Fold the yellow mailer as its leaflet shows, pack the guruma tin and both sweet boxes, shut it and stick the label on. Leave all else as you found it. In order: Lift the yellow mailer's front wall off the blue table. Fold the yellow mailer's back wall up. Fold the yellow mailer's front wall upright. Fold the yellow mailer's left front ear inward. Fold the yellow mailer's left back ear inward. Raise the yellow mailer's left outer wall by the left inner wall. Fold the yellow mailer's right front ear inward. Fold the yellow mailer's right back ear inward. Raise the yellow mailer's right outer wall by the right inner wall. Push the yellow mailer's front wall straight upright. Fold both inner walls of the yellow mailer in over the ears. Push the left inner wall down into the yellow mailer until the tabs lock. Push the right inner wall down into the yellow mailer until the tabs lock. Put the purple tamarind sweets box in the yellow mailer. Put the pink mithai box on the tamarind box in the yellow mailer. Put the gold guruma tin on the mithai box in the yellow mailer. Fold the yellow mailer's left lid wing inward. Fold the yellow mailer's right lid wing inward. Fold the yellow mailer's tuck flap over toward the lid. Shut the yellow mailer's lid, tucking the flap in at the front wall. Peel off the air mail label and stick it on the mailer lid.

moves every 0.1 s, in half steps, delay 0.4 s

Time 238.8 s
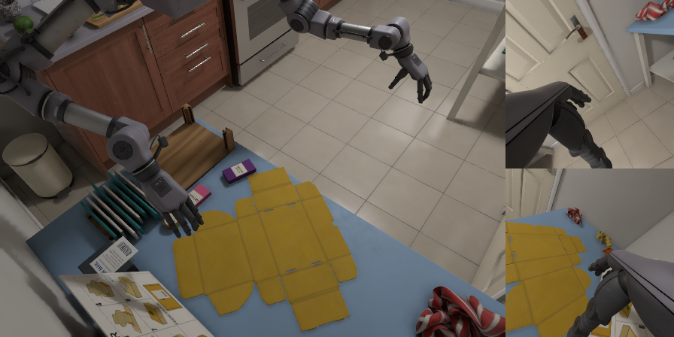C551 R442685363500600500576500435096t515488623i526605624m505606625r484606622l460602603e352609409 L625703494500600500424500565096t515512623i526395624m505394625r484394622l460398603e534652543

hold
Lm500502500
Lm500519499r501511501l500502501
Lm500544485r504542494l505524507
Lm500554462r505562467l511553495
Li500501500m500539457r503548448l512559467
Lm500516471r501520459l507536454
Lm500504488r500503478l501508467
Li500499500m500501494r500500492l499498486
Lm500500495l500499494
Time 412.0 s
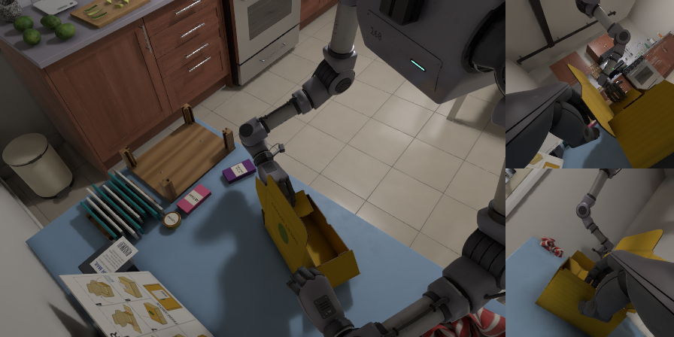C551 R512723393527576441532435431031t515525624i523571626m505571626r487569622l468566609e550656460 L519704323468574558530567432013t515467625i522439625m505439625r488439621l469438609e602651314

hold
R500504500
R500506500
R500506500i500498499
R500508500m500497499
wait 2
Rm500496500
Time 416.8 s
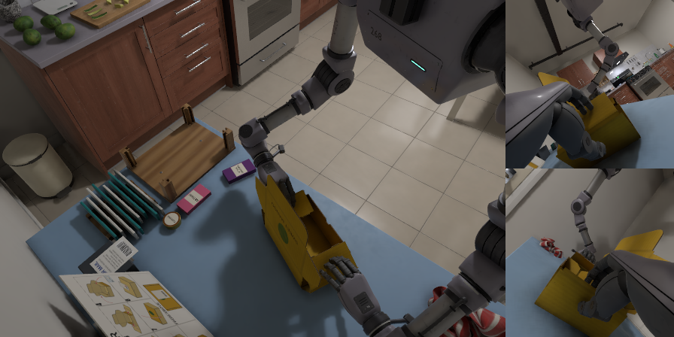C551 R512723393527575440532434432032t515523625i523570625m505570625r487570622l467571609e549656459 L544720334465565568530576443061t515492625i524415625m505415625r486415621l464415610e610651319

L485498529490500493500t502473493i499515498m500509499r500505500l501504500
Rm500490497 L490504524487500494500t501484496i499508499
Ri500497500 L495506511i499509499m500509500r500503500l500502500
Rm500490498 L499506502500500500500t500501501i500505500m500507500r500505500l501505500
Rt500501500 L501506498t500503501i500501500r501508500l502508500
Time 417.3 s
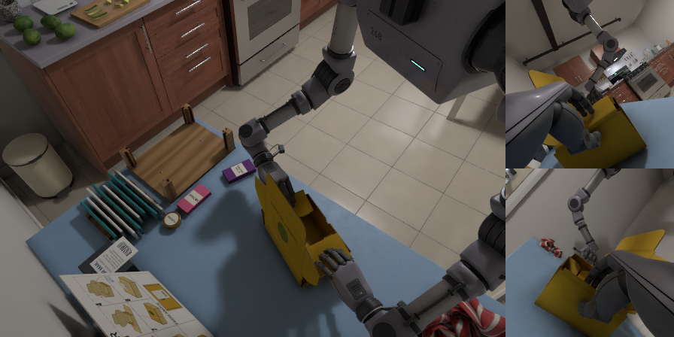C551 R512723393527575440532434432031t515523624i522569625m505570625r487570622l467571609e549656460 L540718341467570564533572438030t516471623i523428625m505422624r486421621l465421610e614652324

L500502500502500501500t499505502i500499501r501510500l502509500
Ri500497499 Lt499503502m500501501r501509500l502508500
Li500501500
Lt500499500i500502500m500502500r500503500l501504500
Rt500501500 L497504501498500499500t500501500i500501500r500502500
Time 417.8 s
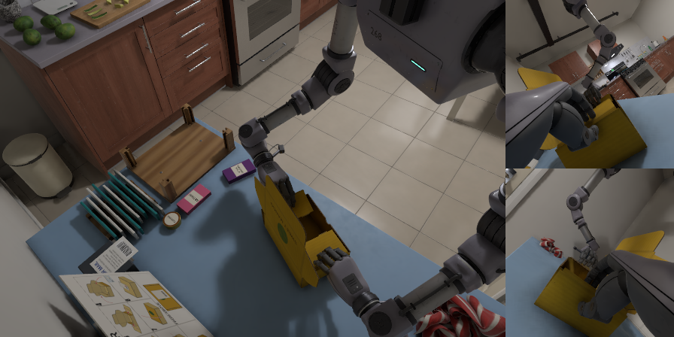C551 R512723393527575440532434432031t515523624i522569626m505570625r487570622l467571609e549656460 L540720342469573561534569436016t516465621i522435624m505432624r487430621l467430610e615652327

Rm500490497 L496508500495502498500
Rt500501501 L491510500493502497500t500502501m500501500r500500501l500501500
Ri500498500 L491510500493502497500t500502501i500499500
Rt500502500 L494510504489502495500t500502500r500501500
L498512505486500492500t500502500r500502499
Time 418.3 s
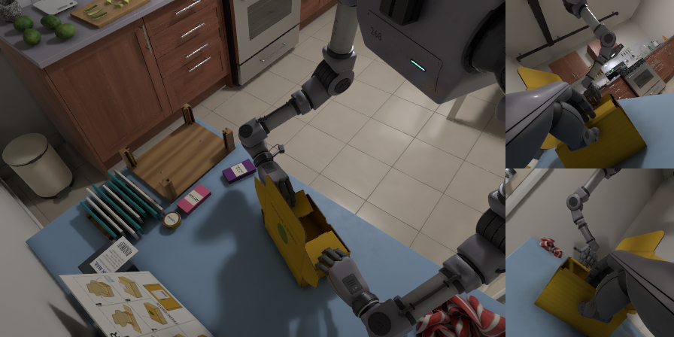C551 R512723393527575440532434432031t515523624i522569625m505570625r487570622l467571609e549656460 L539720342469573561534568435018t515468623i522435625m505434625r488438622l469437610e614653327

L499514506486500492500
L499512506488500493500r500502499
L499512506488500493500r500501500
L499514506488500493500
L499514506488500493500r500501500
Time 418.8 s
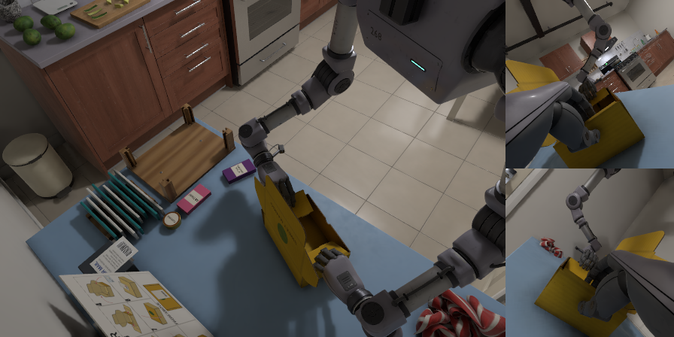C551 R512723393527575440532434432031t515524625i523570625m505570625r487570622l467571609e549656460 L538723342473580554536560428022t515471624i522434625m505434625r488436622l469438610e614653329

L500514504488498493500
Ri500497499 L500512504489498495500
L501510503493500497500m500500501
Rt500501499
hold
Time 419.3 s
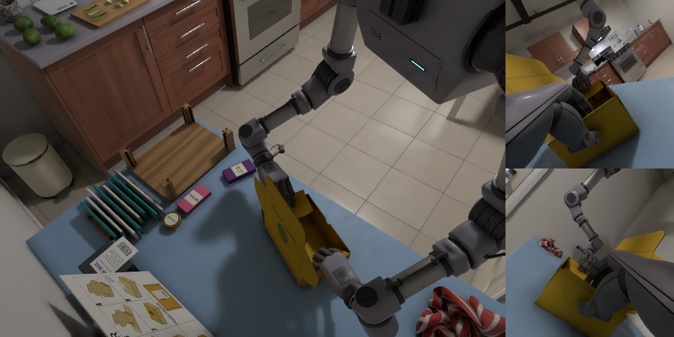C551 R512723393527575440532434432031t515524625i523570626m505570625r487570622l467571609e549656460 L537726343478587544539549422024t515473624i522434625m505434625r488435622l469437610e614654334

Lm500500499
L501504503499500497500
Ri500497500 L500514504488500493500
L499524506477498488500
L499528506476498485500t500499500r500501500l500501500
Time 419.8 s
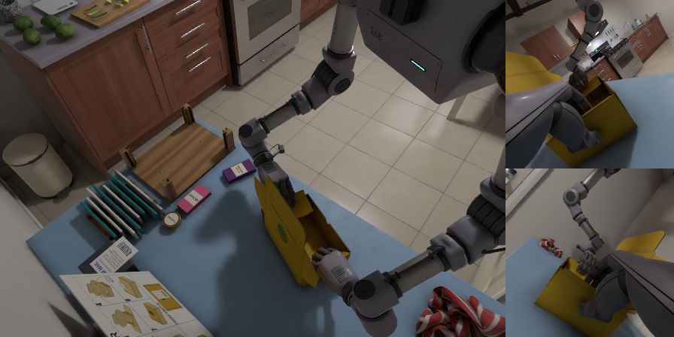C551 R512723393527575440532434432031t515524624i523570625m505570625r487570622l467571609e549656459 L537727343480589540540545420024t515473624i522434625m505434626r488435622l469437610e614654336

Rt500501500 L502526505476500485500t500501500i500499500m500499500r500502499
L501516503479500489500t500495499i500502500m500501500
L502508501482500492500t501488497i500505499m500503499r500503499
L504504495489500495500t502478493i499511497m500506498r500504499
L505504493t503470488i499517494m500509497r500506498l500502499
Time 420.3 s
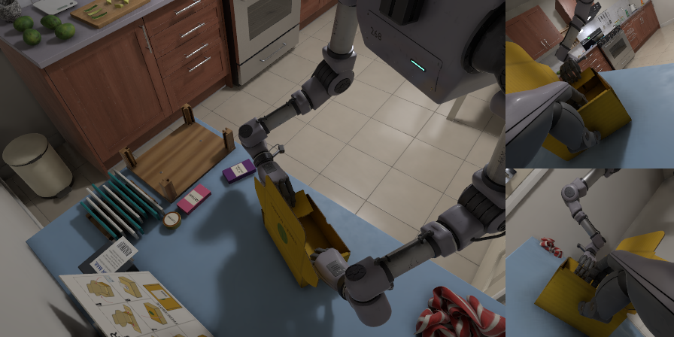C551 R512723393527575440532434432031t515524624i523570625m505570625r487570622l467571609e549656459 L537732344488596526543529414024t515473624i522434625m505433625r488435622l468436610e612655343

R501510503 L506504492
L507504490i499518494m500510497l501505499
Rt500500501 Ll500504499
Rm500488496 L506504492499498497500
hold
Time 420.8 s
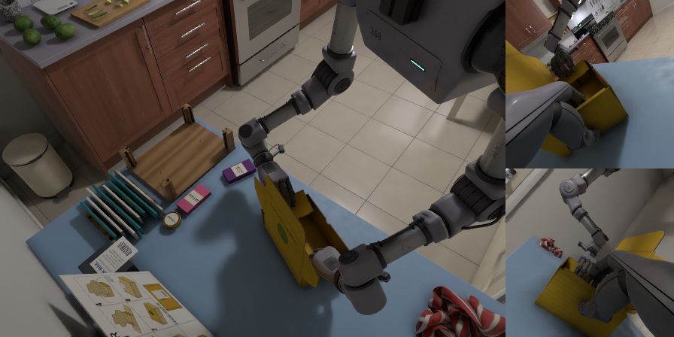C551 R512723393527575440532434432031t515524624i523570626m505571626r487570622l467571609e549656459 L537733344492598516544518412020t515469623i522434625m505434625r488434622l468436610e611655350

Ri500495499
Rt500500499 Lt504473489l500503500
hold
Rm500487496 L506504492500500500500
L507502490509500504500
L507498490518498508500m500511496l500504499
L507496490524498510500
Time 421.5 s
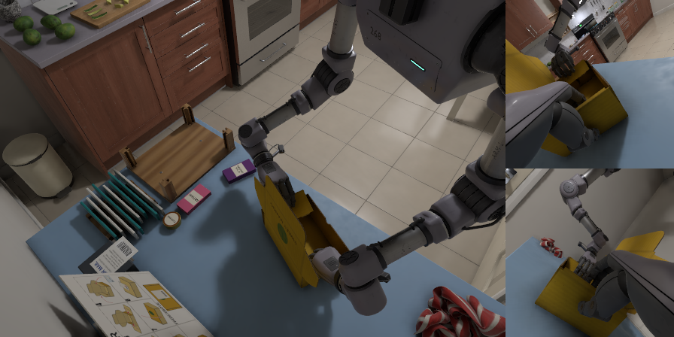C551 R512723393527575440532434432032t515524624i523570626m505571625r487570622l467571609e549656459 L537733343492598516544518412019t515468623i522434625m505433625r488434622l468435609e611655349

L503492493526498511500t504473489i498519494m500511496l500505499
L502492496524498510500
L501494498518498508500t503481493i499511496m500505498l500503500
L499496497500498500500t501493498i500502499m500500499r500499500l500501500
R501508503 L498500499484498493500t500500499i500497500m500497500r500498500l500499500
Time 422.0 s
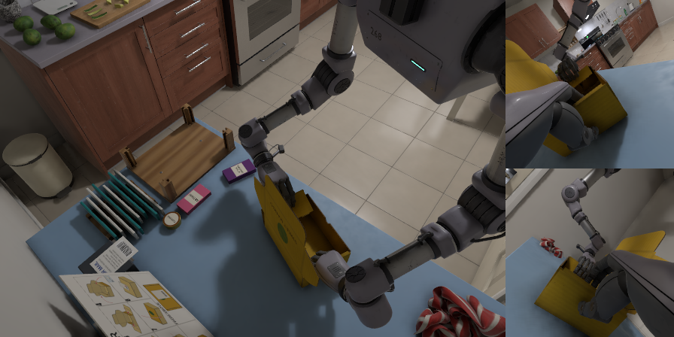C551 R512723393527575440532434432031t515524624i523570625m505570625r487570622l467571609e549656459 L538733343486595529542532415012t515465622i522438624m505437624r488437621l468436609e612655343

Rt500501500 L497504503477498488500
Rt500501500 L497506503475498487500t500499501i500501500m500499501r500499501
R500510504t500501501 L499504502482498492500t502487497i499508498m500503500l500501500
L502502501489500495500t503475490i499514495m500506498r500502500
L500502500t504473487i499516494m500507497r500504499l500502500
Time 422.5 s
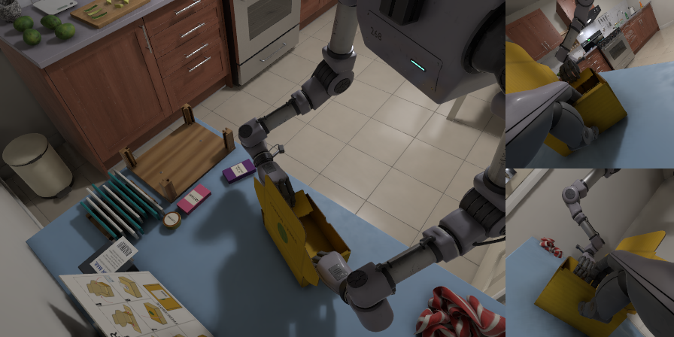C551 R512723393527575440532434432031t515523624i522569625m505570625r487570622l467571609e549656459 L538733342487595527542530415013t515465622i522438625m505437624r488437621l468435609e612655341

L499502502498500499500t504475488m500508497r500505499
Ll500502500
Rt501501500 Li499514495r500503499
Lt504476489m500506498r500503499l500502500
Rt501502499
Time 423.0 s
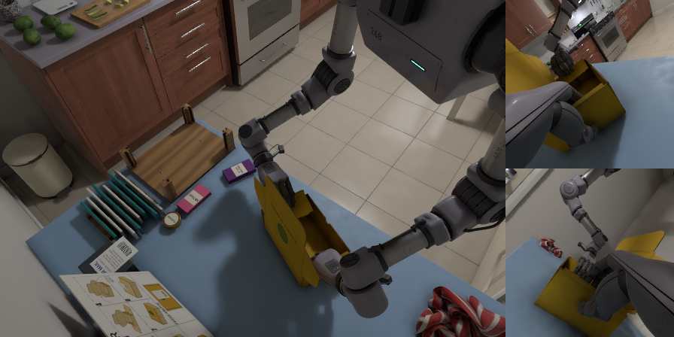C551 R512723393527575440532434432031t515523625i522569625m505570625r487570622l467571609e549656459 L538733342493599515544517412006t515460622i522440624m505439624r488438621l468436609e611655348

Ri500497500
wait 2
Lt502487495i499508498m500503499r500501500
Lt500500499i500501500m500501500r500501500l500499500
Lt500499500r500501500l500501500
Rm500488497 L499500502i500501500m500501500l500501500
Ri500497499 L502500501506500496500t501493498i500503499l501504500
L505498502515498487500t503481493i499510497m500503499r500502499l501504500
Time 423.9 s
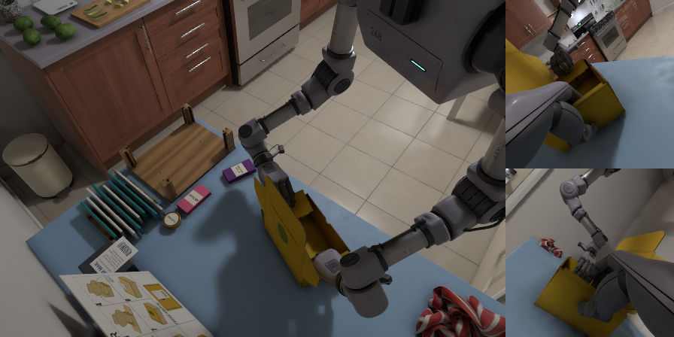C551 R512723393527575440532434432031t515523624i522569626m505570625r487570622l467571609e549656459 L538733342493599515544517412004t515460622i522441625m505440624r488439621l469438609e611655349

Rt500502500i500498499 L511498505520498480500t504474488i499513495m500505498r500503499l500502500
L513498506521498481500t504477490i499512495l500503499
L512496503522498479500t502489496i500506498m500502499r500501500l500502500
L513494501522498479500t500501500i500501500m500499500r500499500l500500501
Rt501503499 L510496498518496484500i500501500r500499500l500499500
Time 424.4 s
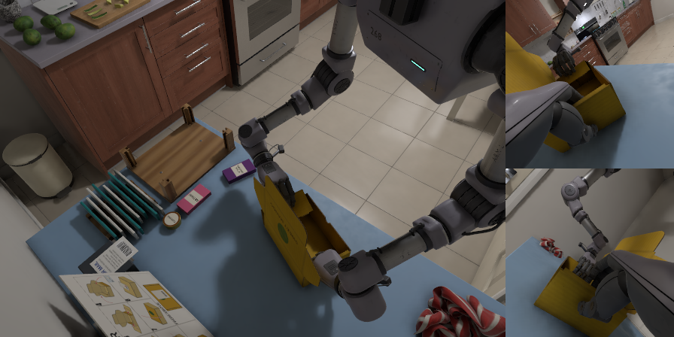C551 R512723393527575440532434432031t515523624i522569625m505570625r487570622l467571609e549656459 L539733343499598522546520413004t515461623i522441625m505440624r488440621l469439610e610656347

Rm500488496 Ll500501500
Lt502502501i500499500m500502501r500503501l501504499
Ri500499500 Lm500503501l501503499
Lt501502501m500503501r500504500
Rt502503500i500499501 L505504493503496497500t500499500m500499500r500501500l500501500
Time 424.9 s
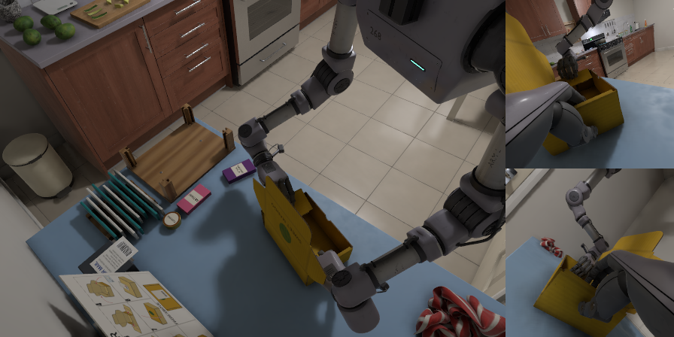C551 R512723393527575440532434432031t514524624i522569625m505570626r487570622l467571609e549656459 L542732345513592537550527417008t513464623i522441625m505440624r488440621l469437610e605656341

Lt501487496i499507498m500502498r500503499
Lt503475490i499513496m500506497r500504498
Lt504469485i499517493m500509496r500506498l500503499
Lt504471486l500504499
Ri500498499 Ll500503499
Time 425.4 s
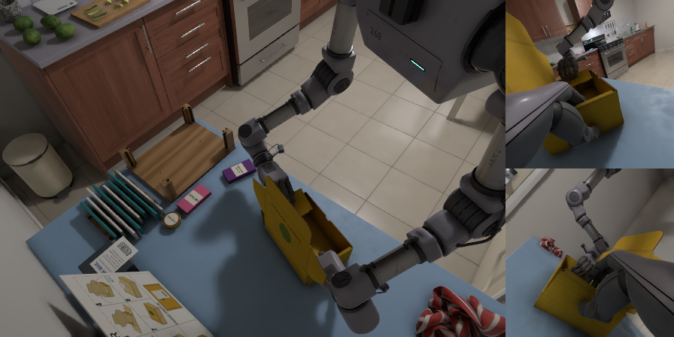C551 R512723393527575440532434432031t515524624i523570626m505570625r487570622l467571609e549656459 L542732345513591538550527418009t515465624i522440625m505441625r488442622l469438609e605656341

Ll500501500
hold
Lr500506498
Rm500488496
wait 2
R499500502501488498500 L503504497
R497494501500478496500 L503506499
R498490499496484494500t501504500 L502506501
R501490498493494495500i500501500
R504494495m500495498
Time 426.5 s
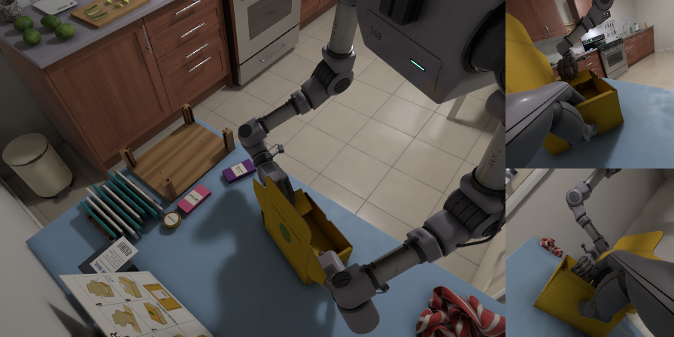C551 R512723393527575440533434432031t515524624i523570625m505570625r487570622l467571609e549656459 L542732345513592538550527417004t515461623i521442625m505443625r488443622l469438609e605656341

R505498493m500497498
R505500493t500506499m500499499
Rt500506499m500501500
Rt500506499m500501501
Rt500506499m500501501
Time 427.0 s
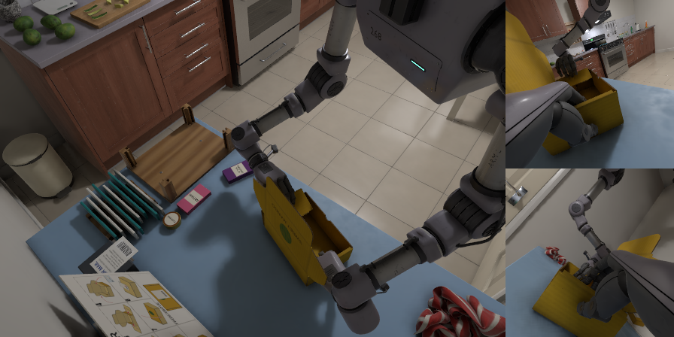C551 R512721393535572441537431438029t516522625i522569625m505563623r487570622l467571609e544656457 L542732345513591538550527418004t515462623i521442625m505443624r488444622l469439609e605656341

Rm500501501
Rm500501500
Rm500501500
hold
Rt501503499m500501500
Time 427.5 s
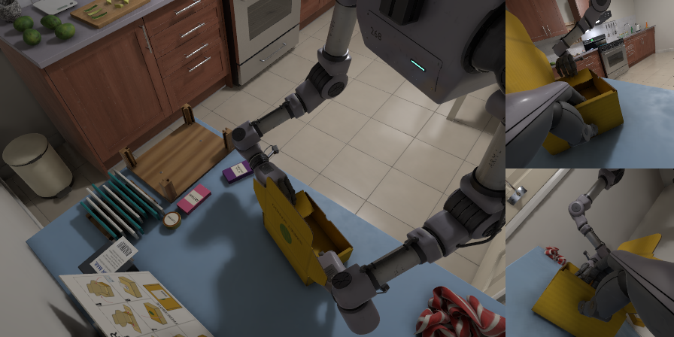C551 R512721392535572441537431438029t515525625i523570625m505567624r487570622l467571609e544656456 L542732345513591538550527418004t515462623i521442625m505443624r488444622l469439609e605656341

Rt501502499
hold
hold
Rt500501500
Rt500500501
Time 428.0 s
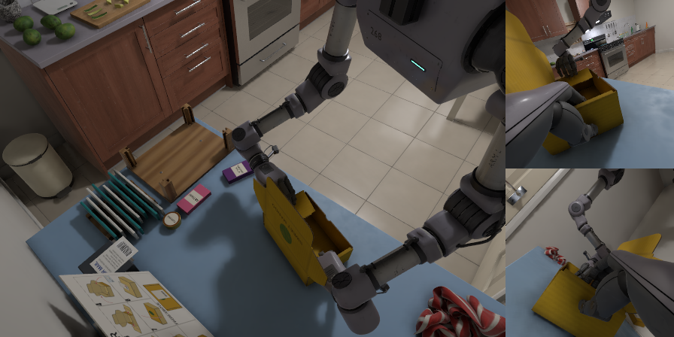C551 R512721392535572440537431438029t515526624i523570625m505570625r487570622l467571609e544656456 L542732345513591538550527418004t515462623i521442625m505443624r488444622l469439609e605656341

R503500499
R504500495502500501500t500499500m500500501
R505502493505500502500 Lr500507497l499502500
R505506493509500504500i500499501 Ll499502500
R504510495510500507500m500499500 Ll499502500
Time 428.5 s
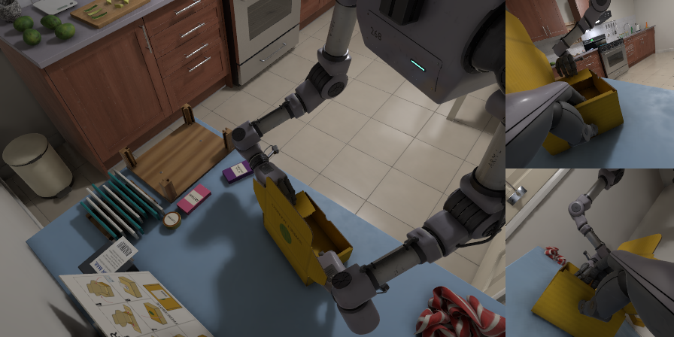C551 R512721392535572441537431438030t515525624i523570625m505570625r487570622l467571609e544656456 L542732345513591538550527418004t515462623i521442625m505443624r488444622l469439609e605656341

R502512496510500507500 Lr500506498l499502500
R503512497510500507500 Ll499502500
R504510495512500507500i500500499 Ll499502500
R503512497513500506500t500501500 Ll499502500
R504512495512500507500 Ll499502500
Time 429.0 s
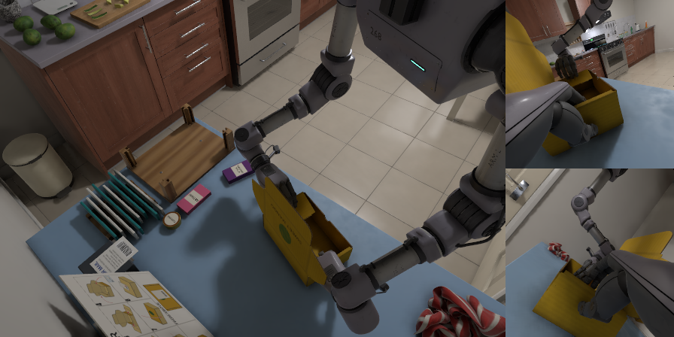C551 R513722391532577446540437434031t515524624i523570626m505570626r487570622l467571609e547657455 L542732345514591538550527418004t515462623i521442625m505443624r488444622l469439609e604656341

R504512495512500507500 Ll499502499
R503512497512500507500t500502500m500499499 Ll499502499
R502512496510500507500i500499500 Ll499501500
R502508496509500504500 Ll498500500
Ll498500500
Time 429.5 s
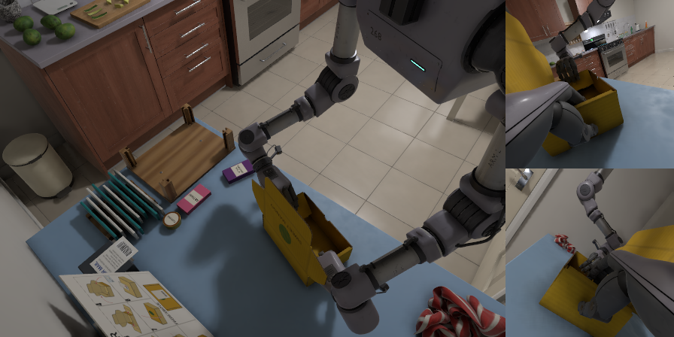C551 R513725391527585455544447427032t515523624i523570625m505570626r487570622l467571609e551657452 L542732345514591538550527418004t515462623i521442625m505443624r488444622l469440609e604656341

Ll498501500
Lr500506497l498500500
Rm500499500 Ll498501500
R503510497507500505500 Ll498501500
R504522495519500512500r500499500l500499500 Ll498501500
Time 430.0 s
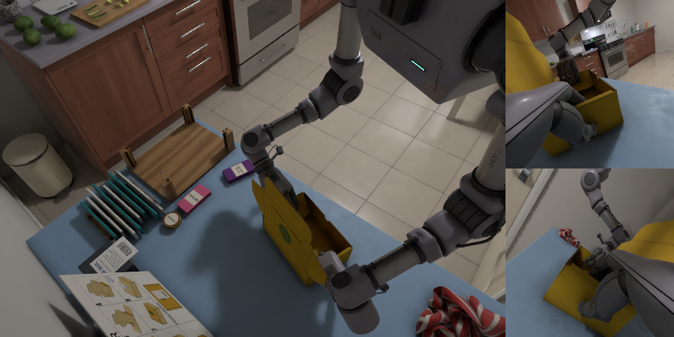C551 R513727390524589461546455423031t515524624i523570625m505570625r487570622l467571609e554657449 L542732345514591538550527418004t515462623i521442625m505443624r488444622l469440609e604656341

R504526495524500515500t501507499i500496500r500496500l501496500 Ll498501500
R502524495525500513500t501514497i499493499m500497499r500495500l501495500 Ll498501500
R502518496523500512500t502523493i499489497m500494498r500497499 Ll498501500
R503510497518500510500t503530488i499486495m500493497r500495499 Ll498501500
R503506499510500507500m500494498r500495499 Lr500505498l498501500
R503504499t503526490i499487496m500494499l500498500 Ll498501500
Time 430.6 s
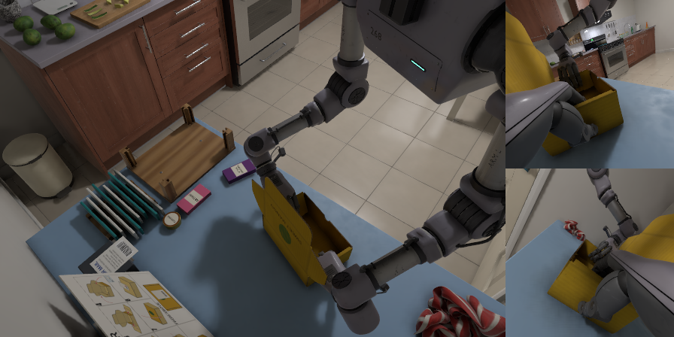C551 R514731390517594471549467419030t515524624i522569625m505570625r487569622l467569609e558657445 L542732345514591538550527418004t515462623i521442625m505443624r488444622l469439609e604656341

R502502501i499487496r500495499 Lt505472486m500507497l498501500
R499502502500500500500t503525491i499487496m500494499l501497500 Ll498501500
Rt503525490i499486496m500493498r500495499l501497500 Ll498501500
Rr500495498 Ll498501500
Rr500495498l500497499 Ll498501500
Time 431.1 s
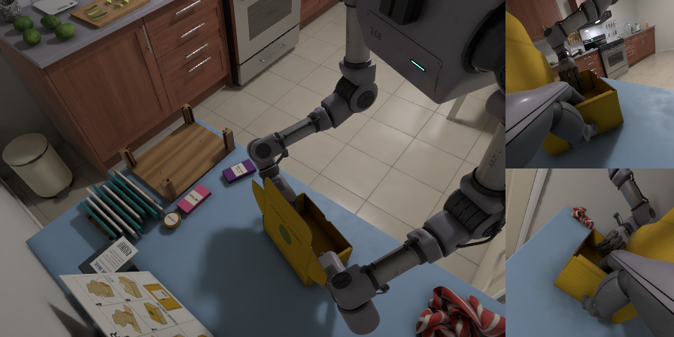C551 R513733391509598485550482416014t515534622i522562624m505564623r488564621l468565609e562656439 L542732345514591538551527418004t515462623i521442625m505443624r488444621l469439609e605656341

Ri499487495l500497499 Lt504472487l498501500
Rr500496499l500498500 Ll498501500
R503500499l499499500 Ll498501500
Ll498501500
R503498499492500494500i499488495l500497499 Ll498501500
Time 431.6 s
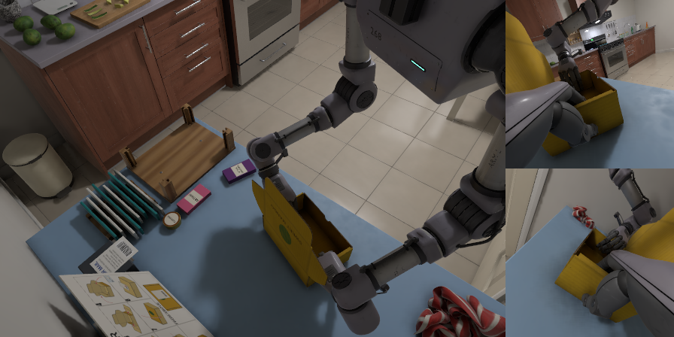C551 R513733392509599485551483416009t515537622i522560624m505561624r488562621l469563609e562656439 L542732345514591538551527418004t515462623i521442625m505443624r488444621l469439609e605656341

R503496499483500488500r500495499l500498500 Ll498501500
R500494500476502485500l499498500 Ll498501500
R501492498473502486500t504522491l499498500 Ll498501500
R501492498475500487500r500494498l500496499 Ll498501500
R498492499479502489500t504522491i499490496r500495498l500497499 Li499515494l498501500
R499496497493504497500t501511497i500496499m500499500r500499499l500499500 Ll498501500
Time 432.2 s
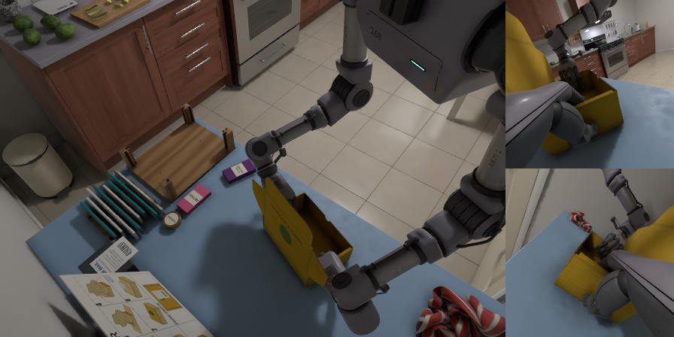C551 R513733392514597478550474417008t515537622i522560624m505561624r488561621l469563609e559656442 L542732345514591538551527418004t515462623i521443625m505443624r488444621l469439609e605656341

R499502497510502507500t500502499i500501500m500501500r500501500l500500501 Ll498501500
R502506495521502511500t500502499i500501500m500502500r500502500l500501500 Ll498501500
R504508495525502513500t500501500i500504501m500503501l500499500 Ll498501500
R503506499521502511500t502514497i500497500m500499501r500499500l500498499 Ll498501500
R502504501514502508500t503526491i499489497m500494499r500497499 Ll498501500
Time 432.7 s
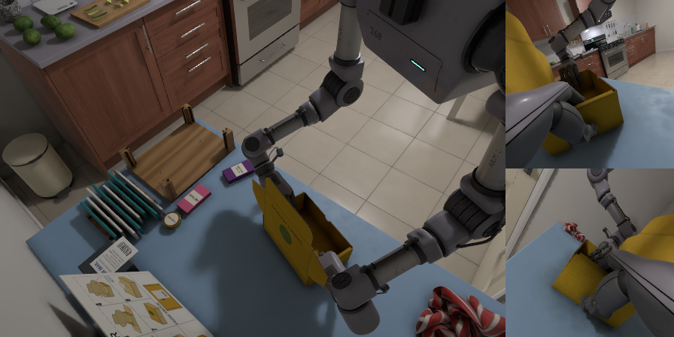C551 R513732392519593468548463421011t515533623i522559624m505560624r488560621l468564609e554657447 L542732345514591539551527418004t515462623i521443625m505443624r488444621l469439609e605656341

Rt504532486i499484494m500492497r500495499l500498500 Ll498501500
R503504499502500501500t504529487m500493497r500495498l500499500 Ll498501500
Rl500498500 Ll498501500
Rm500494498r500496499l500497500 Ll498501500
Rr500497499l500498500 Ll498501500
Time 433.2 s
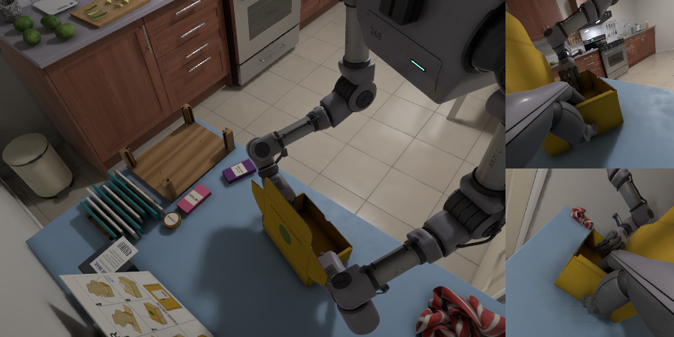C551 R513733392509598484550482415008t514536623i522559624m505560624r488561621l469563609e561656440 L542732345514591539551527418004t515462623i521442625m505443624r488444621l469439609e604656341

Rl500497500 Ll498501500
Rr500496499l500497499 Ll498501500
Rl499497499 Ll498501500
Rl499497499 Ll498501500
Rt505524489i499490496m500496498l499498500 Ll497501500
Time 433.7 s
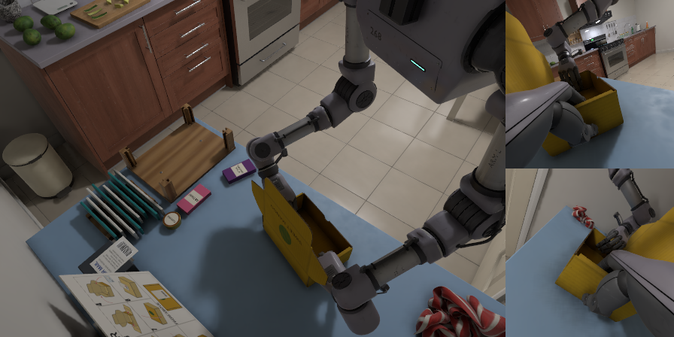C551 R512733392509598485551483416005t514538623i521557624m505558624r488559621l469561609e561656440 L542732345514591539551527418004t515462623i521442625m505443624r488444621l469439609e605656340

Rt502511496i500496498m500498499r500499500l500499500 Ll497501500
Rt499500500i500501500m500501500r500501500l500501500 Ll497501500
Rt500501500i500499500m500499500r500500499l500500499 Ll497501500
Rt501500501i500505502m500502502r500501500l500501500 Ll497501500
R505500502502500490500t503513496i500498499m500499500 Ll497501500
R508500508505502478500t504526490i499491497m500495498r500499500 Ll497501500
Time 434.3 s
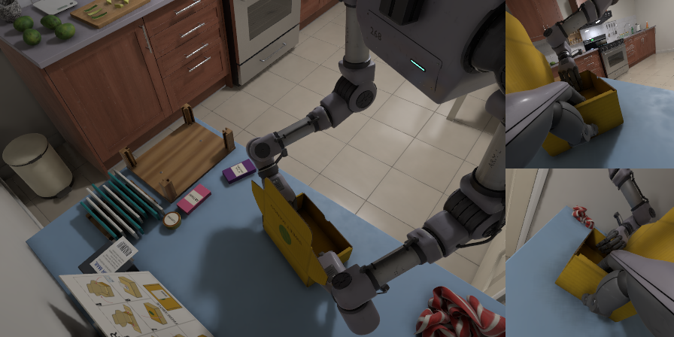C551 R512733392509598485551482416006t514537623i521558624m505559624r488559621l469561609e561656440 L542732345514591539551527418004t515462623i521442625m505443624r488444621l469439609e605656340

R509498508505502474500t504530487i499488495m500493496r500498499l500499500 Ll497501500
R512498507504502471500t504522491i499491497m500495498r500497499 Ll497501500
R512498507505502469500t502509497i500497499m500498500r500499500l500499500 Ll497501500
R509496510505502469500t502499500i500501500m500501501r500501501 Ll497501500
R507498510502504475500t502500500l500499500 Ll498501500
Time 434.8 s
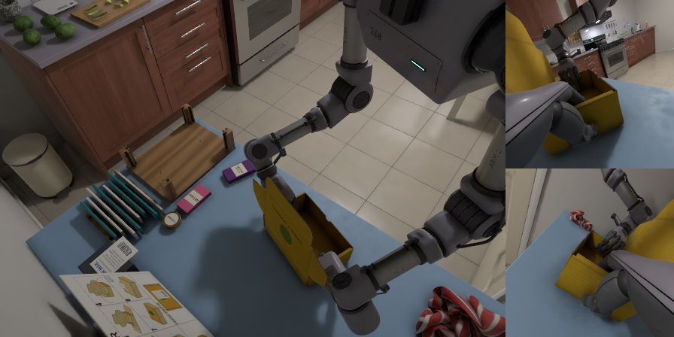C551 R514733392519597487548479415006t514538623i521558624m505559624r488560621l469563609e559656440 L542732344514591538551527418004t515462623i521443625m505443624r488444621l469439609e605656341

Rr500501500 Ll498502500
R500504509502502495500t503502500i500503501l500501500 Ll498502500
Rt504515496i500497500m500496499r500496500l500499500 Ll498502500
Rt505527489i499490496m500493497r500495500 Ll498502500
Rt505533485i499485494m500491496r500496499 Ll498502500
